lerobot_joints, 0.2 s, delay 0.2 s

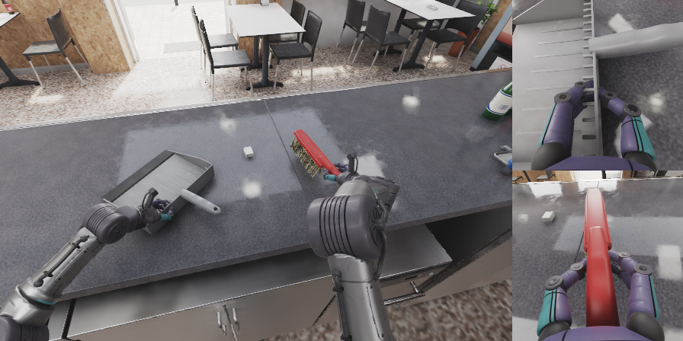R joints 135 -7 -46 102 120 -60 -26, 462 -311 81, 88 14 -46, 16 -99 1, 16, tips 0 -12 95, 8 15 96, -8 14 96. L joints 86 49 104 95 -93 -51 80, 461 122 34, 54 -53 -65, -77 -62 -14, 0, tips 0 3 95, 8 -6 97, -8 -3 96. Torso joints 411. Camera 59 -17 570, 66 -15 -73, -21 -98 0
{"right_j1.pos": 134.6, "right_j2.pos": -7.1, "right_j3.pos": -46.4, "right_j4.pos": 101.9, "right_j5.pos": 119.8, "right_j6.pos": -60.1, "right_j7.pos": -26.1, "right_grip.pos": 19, "right_thumb_x.pos": 0.0, "right_thumb_y.pos": -12.4, "right_thumb_z.pos": 95.0, "right_index_x.pos": 7.6, "right_index_y.pos": 14.6, "right_index_z.pos": 96.4, "right_middle_x.pos": -7.6, "right_middle_y.pos": 14.4, "right_middle_z.pos": 96.0, "left_j1.pos": 86.0, "left_j2.pos": 49.0, "left_j3.pos": 103.6, "left_j4.pos": 94.8, "left_j5.pos": -92.9, "left_j6.pos": -51.4, "left_j7.pos": 80.4, "left_grip.pos": 0, "left_thumb_x.pos": 0.0, "left_thumb_y.pos": 3.5, "left_thumb_z.pos": 95.1, "left_index_x.pos": 7.6, "left_index_y.pos": -5.6, "left_index_z.pos": 96.8, "left_middle_x.pos": -7.6, "left_middle_y.pos": -3.2, "left_middle_z.pos": 95.7, "t1.pos": 410.9}

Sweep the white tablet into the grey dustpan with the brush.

{"right_j1.pos": 132.6, "right_j2.pos": -8.5, "right_j3.pos": -43.1, "right_j4.pos": 95.9, "right_j5.pos": 120.2, "right_j6.pos": -57.6, "right_j7.pos": -23.4, "right_grip.pos": 1, "right_thumb_x.pos": 0.0, "right_thumb_y.pos": 18.2, "right_thumb_z.pos": 71.3, "right_index_x.pos": 7.6, "right_index_y.pos": -11.8, "right_index_z.pos": 81.8, "right_middle_x.pos": -7.6, "right_middle_y.pos": -11.9, "right_middle_z.pos": 81.8, "left_j1.pos": 84.0, "left_j2.pos": 47.9, "left_j3.pos": 107.4, "left_j4.pos": 86.0, "left_j5.pos": -73.0, "left_j6.pos": -58.0, "left_j7.pos": 50.3, "left_grip.pos": 0, "left_thumb_x.pos": 0.0, "left_thumb_y.pos": -24.1, "left_thumb_z.pos": 69.7, "left_index_x.pos": 7.6, "left_index_y.pos": 22.4, "left_index_z.pos": 74.7, "left_middle_x.pos": -7.6, "left_middle_y.pos": 19.8, "left_middle_z.pos": 78.7, "t1.pos": 411.1}
